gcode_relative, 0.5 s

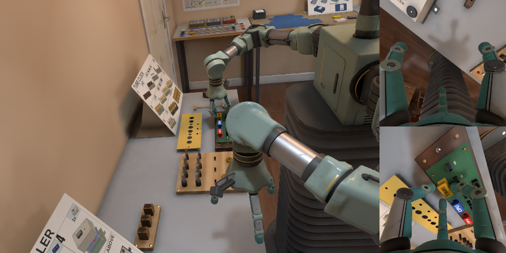R 452 -327 57, 0 0 -100, -44 90 0, 35, tips 0 -26 147, 22 13 146, -22 13 146. L 394 361 202, 0 0 -100, 94 -34 0, 142, tips 0 82 147, 71 -41 147, -71 -41 147. Base. Camera 445 815 732, 11 -83 -54, -99 -5 -11

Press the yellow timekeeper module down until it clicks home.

T1 G91 G1 X-1.6 Y0.9 Z3.9 A0.0 B0.0 C0.0 S35.8
